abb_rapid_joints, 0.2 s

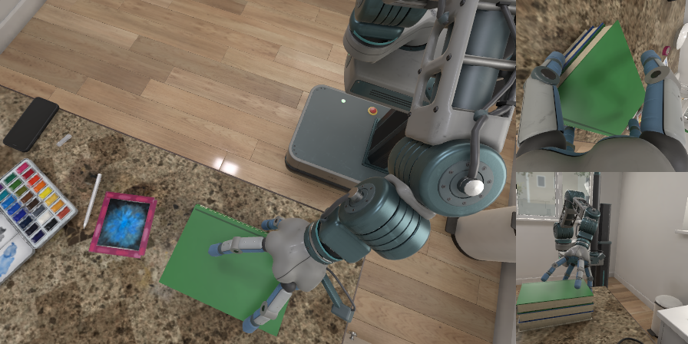R joints -56 -47 38 87 32 27 76, 199 688 98, 38 45 -81, 91 -2 42, 160, tips 0 -90 158, 93 0 158, 0 93 158, -93 0 158. Torso joints 500. Camera 219 650 588, 11 -26 -96, -93 -37 0
MoveAbsJ [-55.6,-46.6,37.7,87.1,31.6,27.2,75.6], vmax, fine, tool0;
g_MoveTo 160.4;
Set_thumb [0.0,-90.4,158.5];
Set_index [93.2,0.0,157.6];
Set_middle [0.0,93.2,157.6];
Set_ring [-92.6,0.0,157.6];
Set_torso [500.5];

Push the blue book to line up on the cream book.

MoveAbsJ [-55.5,-47.6,36.6,88.6,32.1,27.3,76.2], vmax, fine, tool0;
Set_thumb [0.0,-90.2,157.7];
Set_index [93.1,0.0,157.6];
Set_middle [0.0,93.1,157.6];
Set_ring [-92.9,0.0,157.6];
